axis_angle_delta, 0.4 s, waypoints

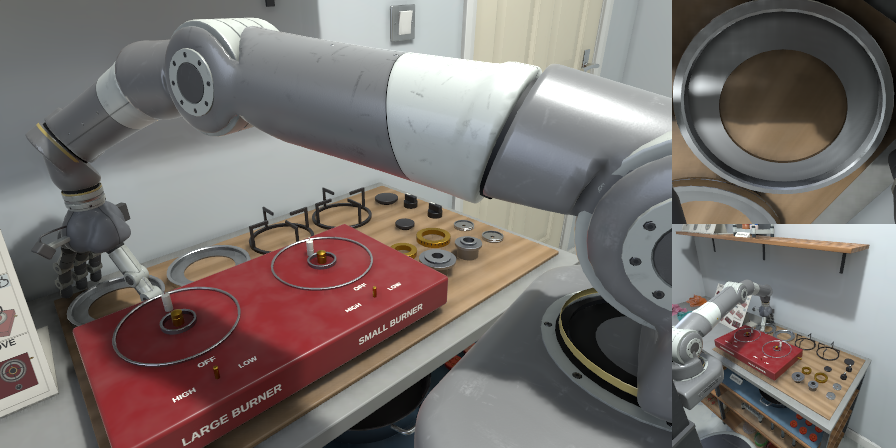R 813 124 851, 0 0 -100, 96 28 0, 152, tips 0 -101 171, 30 100 172, 0 100 172, -30 100 173. Base. Camera 46 322 1289, 64 -64 -43, -73 -68 -6

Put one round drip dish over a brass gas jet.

position: 0.1 0.0 -0.2; rotation: 0.28 -0.96 -0.09 0.2; thumb: 0.0 0.5 0.2; index: 0.0 -0.4 0.2; middle: 0.0 -0.4 0.2; ring: 0.0 -0.4 0.2
